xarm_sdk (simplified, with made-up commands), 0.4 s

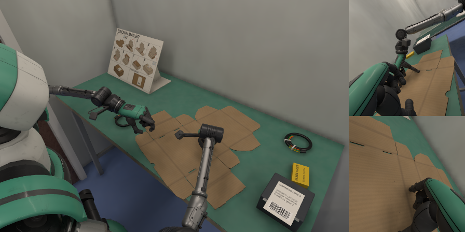R 609 -55 11, 2 0 -100, 62 79 1, 75, tips 15 -15 121, 15 105 124, 6 44 74, -10 40 66, -21 39 60. L 435 78 105, 24 -38 -89, -56 69 -45, 19, tips 16 -23 108, 16 -71 110, 6 -44 72, -10 -40 64, -21 -40 58. Base. Camera 204 -486 668, 42 65 -63, 82 -57 -5
right.set_servo_cartesian([608.9, -55.4, 11.4, 179.2, 0.8, 142.0])
right.set_gripper_position(660)
right.move_thumb(15.2, -15.1, 120.7)
right.move_index(15.3, 105.3, 123.8)
right.move_middle(5.9, 43.8, 74.3)
right.move_ring(-9.9, 40.0, 66.3)
right.move_little(-21.1, 39.1, 59.9)
left.set_servo_cartesian([434.7, 77.8, 105.0, -153.2, -2.6, -142.4])
left.set_gripper_position(167)
left.move_thumb(15.6, -23.3, 108.3)
left.move_index(16.4, -70.8, 109.9)
left.move_middle(6.1, -43.6, 71.9)
left.move_ring(-10.1, -40.3, 64.3)
left.move_little(-21.4, -39.5, 58.0)
base.move(0.0, 0.0, 0.0)

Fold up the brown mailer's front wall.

right.set_servo_cartesian([606.0, -56.4, 1.2, 180.3, 0.4, 142.4])
right.set_gripper_position(637)
right.move_thumb(17.2, -15.1, 120.7)
right.move_index(18.3, 104.3, 123.8)
right.move_middle(5.9, 43.7, 74.2)
right.move_ring(-10.0, 40.3, 66.2)
right.move_little(-21.4, 39.2, 60.2)
left.set_servo_cartesian([436.6, 55.5, 83.1, -161.1, -0.9, -127.3])
left.set_gripper_position(256)
left.move_thumb(15.8, -16.4, 106.7)
left.move_index(16.3, -77.4, 107.6)
left.move_middle(6.1, -43.6, 73.9)
left.move_ring(-10.1, -40.3, 66.3)
left.move_little(-21.4, -39.5, 59.0)
base.move(0.2, 0.0, 0.0)
